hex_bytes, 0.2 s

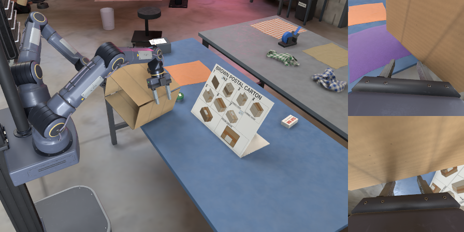R -46 909 1312, 21 93 -31, 83 0 56, 60. L -317 991 1559, 77 64 4, 1 5 -100, 60. Base. Camera 1083, 0 61 79, 100 -1 0

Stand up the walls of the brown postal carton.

8008008008008008007457E286B76B92483070473F800800800
